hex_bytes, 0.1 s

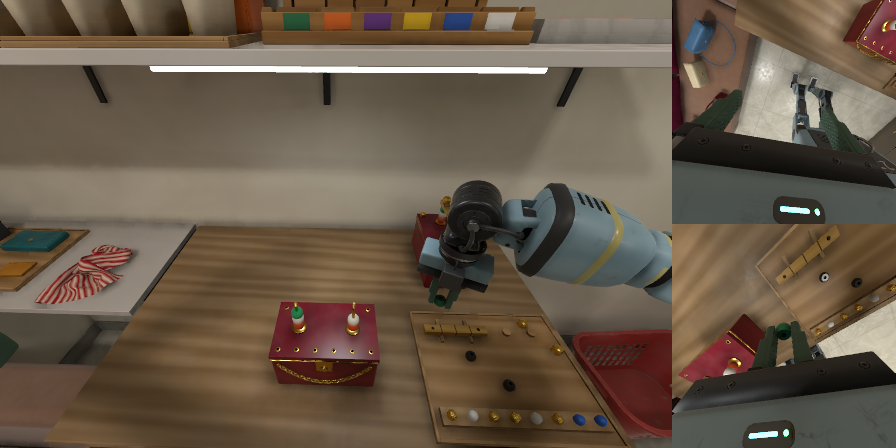R 204 429 325, 0 100 0, 90 0 -45, 20. L -326 203 97, 0 100 0, 99 0 12, 110. Base. Head -7 37. Camera 1408, 0 61 80, 100 0 0

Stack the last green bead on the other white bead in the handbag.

77F7167717FE807741FFF800800800800800800000800800800800800
